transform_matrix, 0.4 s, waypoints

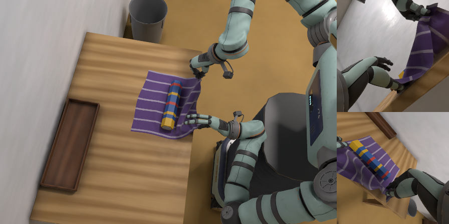R 462 -131 849, -18 1 -98, 98 -7 -18, 0, tips 13 34 105, 19 43 106, 3 38 105. L 451 32 793, 84 7 -54, -54 -5 -84, 60, tips 14 -17 108, 22 -91 102, 1 -89 108. Base. Camera 567 430 1762, -2 -40 -91, -98 -15 9
right matrix: 0.068 0.982 -0.177 0.462 0.998 -0.067 0.012 -0.131 0.000 -0.177 -0.984 0.849; gripper: 0.000; thumb: 0.013 0.034 0.105; index: 0.019 0.043 0.106; middle: 0.003 0.038 0.105
left matrix: 0.089 -0.542 0.836 0.451 -0.996 -0.049 0.074 0.032 0.001 -0.839 -0.544 0.793; gripper: 0.060; thumb: 0.014 -0.017 0.108; index: 0.022 -0.091 0.102; middle: 0.001 -0.089 0.108
base: 0.000 0.000 0.000

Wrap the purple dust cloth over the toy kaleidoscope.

right matrix: 0.069 0.982 -0.178 0.462 0.998 -0.067 0.013 -0.131 0.000 -0.179 -0.984 0.849; thumb: 0.018 0.069 0.085; index: 0.014 0.018 0.092; middle: 0.004 0.028 0.099
left gripper: 0.044; thumb: 0.016 -0.026 0.106; index: 0.021 -0.080 0.105; middle: 0.002 -0.079 0.109
